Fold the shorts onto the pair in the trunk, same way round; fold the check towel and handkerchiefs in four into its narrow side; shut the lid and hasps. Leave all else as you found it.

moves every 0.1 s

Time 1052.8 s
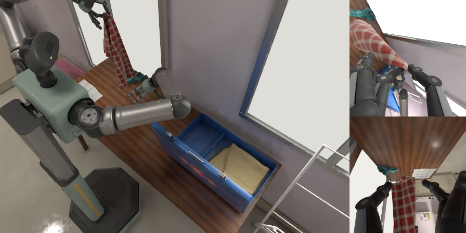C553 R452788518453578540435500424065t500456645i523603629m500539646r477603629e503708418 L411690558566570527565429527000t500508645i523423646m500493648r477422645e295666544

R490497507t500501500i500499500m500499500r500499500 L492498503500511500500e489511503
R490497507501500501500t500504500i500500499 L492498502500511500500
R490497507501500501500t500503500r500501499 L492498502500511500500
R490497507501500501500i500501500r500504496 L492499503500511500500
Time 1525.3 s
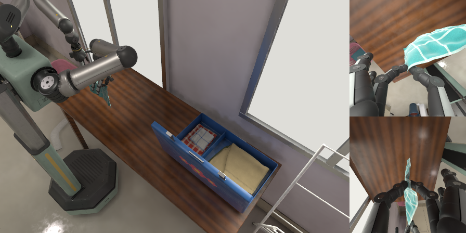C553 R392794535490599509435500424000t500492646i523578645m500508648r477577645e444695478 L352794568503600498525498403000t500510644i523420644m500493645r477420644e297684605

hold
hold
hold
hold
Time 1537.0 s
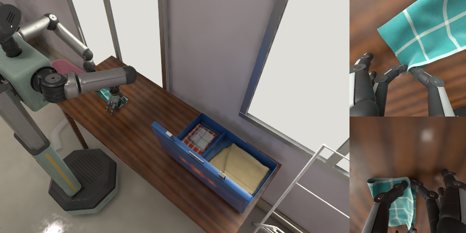C553 R400858543493600506435500424000t500492646i523578645m500508648r477578645e438737493 L357859579502600497526497403000t500510644i523420644m500493645r477420644e308734606

R498498497t500490499i500517490m500508498r500516491 L497498499t500510501i500483490m500489502r500484490
R498498496t500486499i500517490m500513499r500518489 L496498499501501499500t500512501i500486491m500486502r500481487
R498498496t500485500i500512491m500515500r500516489 L496498499i500487491
R498499496t500491500i500510492m500510500r500511492 L496498499i500491493
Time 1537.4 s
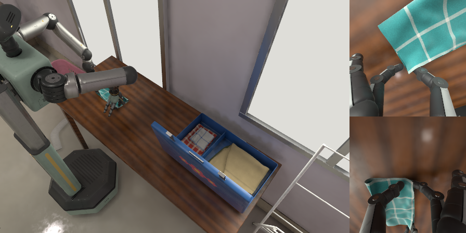C553 R399857542493600506435500424018t500481645i523596635m500517646r477597634e439737492 L356858579503600498525498403021t500520645i523404634m500481647r477400632e307733606

R498499496499499500500m500504500 L497499499t500503500
R498499497 L498499499r500499499
R499499499500500499500
hold
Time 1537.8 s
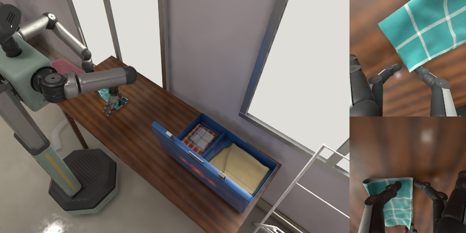C553 R399857541493600505435500424026t500477645i523602630m500521646r477601630e438737492 L355858579503600498525498403026t500522645i523397629m500479647r477398630e306733607

Rr500502498
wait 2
R499498499 L498499499
L497499499
R500497499 L496499498
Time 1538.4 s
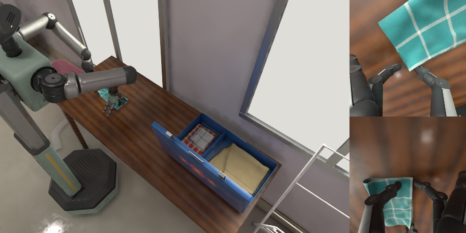C553 R399857541494600505435500424027t500477645i523602629m500522646r477601631e439737492 L355858579503600498525498403026t500522645i523397629m500479647r477398629e306733607

R499495499 L495499497
R499493499 L494499497
R499491498 L493500497
R500488498500500501500 L492500496
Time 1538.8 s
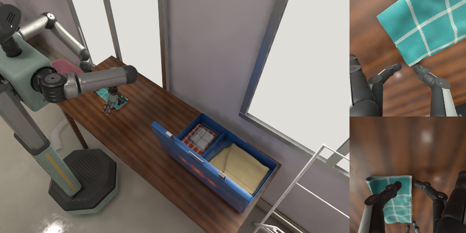C553 R399854540494600505435500424027t500477645i523602629m500522646r477601631e439735492 L352858578503600498525498403026t500522645i523397629m500479647r477398629e305733607

R501486498 L492499495
R501484498 L493499496499500500500
R501482498 L495499497
R503480499 L496498497500498500500
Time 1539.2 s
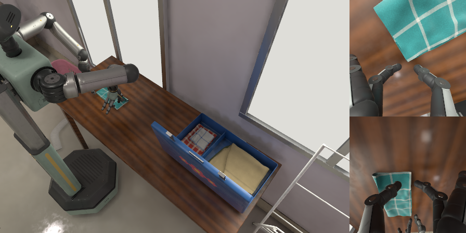C553 R399847540493600506435500424027t500477645i523602629m500521646r477601631e441731490 L350858576503600497525497403026t500522645i523397629m500479647r477398629e303733608

R505478499 L497496497500497500500
R508474499e505480495 L497494498500496500500
R511470501 L498491498500496500500e494500502
R514468502 L498489498500496500500e491504502
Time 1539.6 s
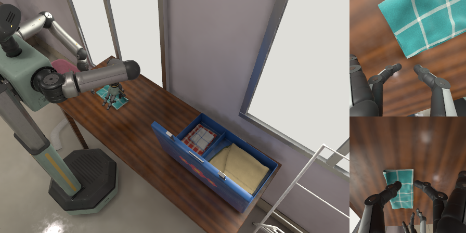C553 R404834540493600506435500424027t500477645i523602629m500521646r477601631e444722487 L349855575503600498531497405026t500522645i523397629m500479647r477398629e301733609

R516467502 L498488498500496501500e492503502
R517465503 L498487498500495500500e495497502
R517466502 L499488498500495500500e497495502
R516467502 L500489499500495500500
